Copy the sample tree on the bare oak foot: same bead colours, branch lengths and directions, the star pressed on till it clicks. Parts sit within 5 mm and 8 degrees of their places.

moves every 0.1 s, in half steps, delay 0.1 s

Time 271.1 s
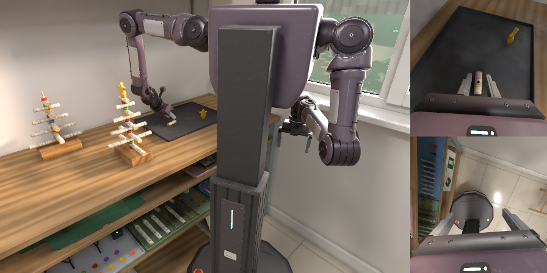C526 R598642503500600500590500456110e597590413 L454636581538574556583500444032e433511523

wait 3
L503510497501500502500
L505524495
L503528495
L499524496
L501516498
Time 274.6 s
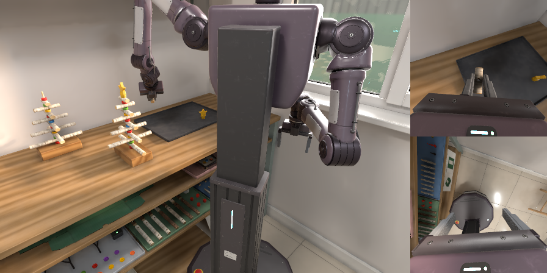C526 R598642503500600500590500456110e597590413 L431604568481575564596500528019e447477522

L454464471500462500500
L454464469500460500500
L452464470501460502500
L452466470500462500500
L451466468500462500500
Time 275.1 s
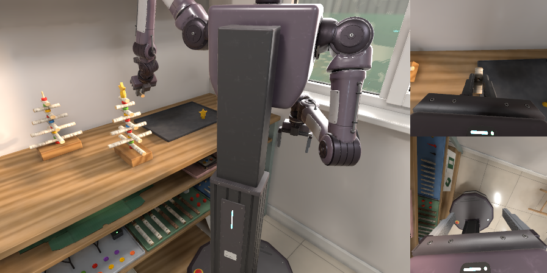C526 R598642503500600500590500456110e597590413 L417593560458574552577500563019e455465517

L449466467500462500500e525478493
L449468467500462500500
L449470467500460500500e507486481
L449470467500460500500e493490467
L446470465500462500500e494492473
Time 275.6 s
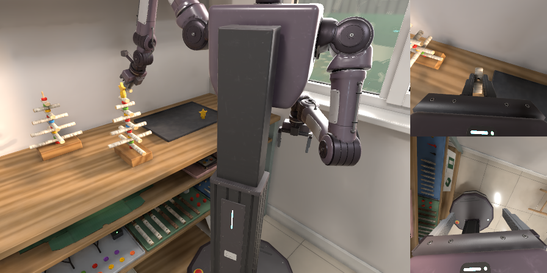C526 R598643503500600500590500456110e597590413 L404586552443574535553500585019e459460514

L446470463501462502500e488498474
L446472463501462502500e482502474
L446474463500462500500
L445476462498462501500
L445476462498462501500
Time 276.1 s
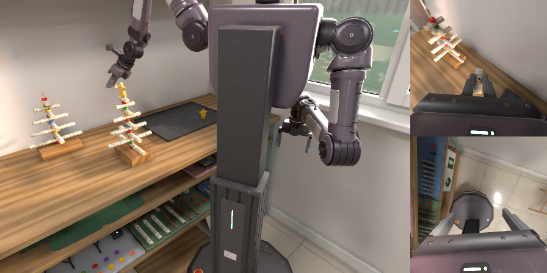C526 R598642503500600500590500456110e597590413 L388579543434574513519500598019e456459506

L443476462500462500500
L441476461500460500500
L440478459500462500500
L440480459500462500500
L440482459500462500500
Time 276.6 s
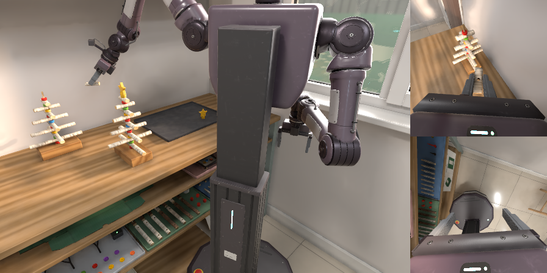C526 R598642503500600500590500456110e597590413 L370573531435575486478500598019e452463509

L438484459500462500500
L436486458500462500500
L435488454501462502500
L435492454501464502500
L433494455500464500500
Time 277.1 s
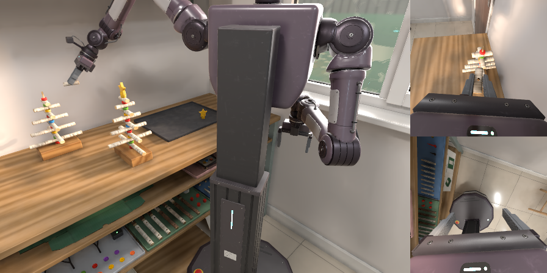C526 R598642503500600500590500456110e597590413 L352570520444575463445500583019e444473513

L438496459500470500500
L449500467500480500500
L463500473499490502500
L478498481
L491496490
